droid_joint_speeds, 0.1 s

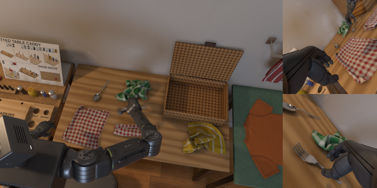R joints 51 54 -88 83 39 -25 43, 541 -284 51, 2 0 -100, 97 26 2, 29, tips 13 18 104, 18 60 105, 3 60 105, -11 60 102, -23 62 92. L joints 16 63 -85 144 -31 -62 78, 282 120 146, 25 -11 -96, -88 39 -27, 29, tips 13 -18 104, 18 -60 105, 3 -60 106, -10 -60 103, -23 -62 92. Torso joints 836. Base. Camera -51 -435 1420, 45 6 -89, 15 -99 1

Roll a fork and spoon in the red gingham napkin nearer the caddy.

[-0.11, -0.15, 0.01, -0.27, -0.03, 0.15, -0.03, 0.64, 0.000, 0.000, 0.000, 0.000, 0.000, 0.000, 0.000, 0.000, 0.000, 0.000, 0.000, 0.000, 0.000, 0.000, 0.000, 0.00, 0.00, 0.00, 0.00, 0.00, 0.00, 0.00, 0.64, 0.000, 0.000, 0.000, 0.000, 0.000, 0.000, 0.000, 0.000, 0.000, 0.000, 0.000, 0.000, 0.000, 0.000, 0.000, 0.000, 0.000, 0.000, 0.00]
